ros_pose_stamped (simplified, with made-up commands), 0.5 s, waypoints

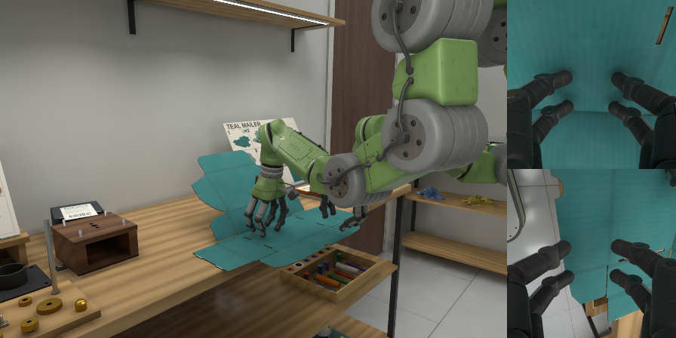R 365 -72 50, 37 -1 -93, 93 -2 37, 40, tips 19 -28 146, 18 28 146, -18 28 147, -18 -28 147. L 517 47 21, 15 -1 -99, 1 100 -1, 39, tips 18 27 146, 18 -28 147, -18 -28 147, -18 28 147. Base. Camera -120 741 377, 69 -70 -20, -72 -70 -1
right_pose: {position: {x: 0.3648, y: -0.0725, z: 0.0499}, orientation: {x: 0.703, y: 0.686, z: 0.131, w: 0.137}}
right_gripper: {position: 0.0402}
right_thumb: {thumb_x: 0.0186, thumb_y: -0.0281, thumb_z: 0.1465}
right_index: {index_x: 0.0184, index_y: 0.0281, index_z: 0.1464}
right_middle: {middle_x: -0.0184, middle_y: 0.0282, middle_z: 0.1466}
right_ring: {ring_x: -0.0184, ring_y: -0.0281, ring_z: 0.1466}
left_pose: {position: {x: 0.5169, y: 0.0472, z: 0.0207}, orientation: {x: 0.006, y: 0.997, z: -0.006, w: 0.077}}
left_gripper: {position: 0.0391}
left_thumb: {thumb_x: 0.0182, thumb_y: 0.0274, thumb_z: 0.1463}
left_index: {index_x: 0.0184, index_y: -0.0278, index_z: 0.1466}
left_middle: {middle_x: -0.0184, middle_y: -0.0279, middle_z: 0.1468}
left_ring: {ring_x: -0.0184, ring_y: 0.0277, ring_z: 0.1466}
base: {forward: 0.0000, left: 0.0000, turn_left: 0.000}

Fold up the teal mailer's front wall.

right_pose: {position: {x: 0.3442, y: -0.0663, z: 0.0070}, orientation: {x: 0.692, y: 0.677, z: 0.175, w: 0.179}}
right_gripper: {position: 0.0401}
right_thumb: {thumb_x: 0.0186, thumb_y: -0.0275, thumb_z: 0.1464}
right_index: {index_x: 0.0184, index_y: 0.0280, index_z: 0.1464}
right_middle: {middle_x: -0.0184, middle_y: 0.0283, middle_z: 0.1466}
right_ring: {ring_x: -0.0184, ring_y: -0.0282, ring_z: 0.1465}
left_pose: {position: {x: 0.5161, y: 0.0497, z: 0.0099}, orientation: {x: 0.007, y: 0.997, z: 0.000, w: 0.079}}
left_gripper: {position: 0.0447}
left_thumb: {thumb_x: 0.0175, thumb_y: 0.0319, thumb_z: 0.1479}
left_index: {index_x: 0.0184, index_y: -0.0277, index_z: 0.1477}
left_middle: {middle_x: -0.0184, middle_y: -0.0283, middle_z: 0.1468}
left_ring: {ring_x: -0.0184, ring_y: 0.0283, ring_z: 0.1467}
base: {forward: 0.0000, left: -0.0001, turn_left: 0.000}
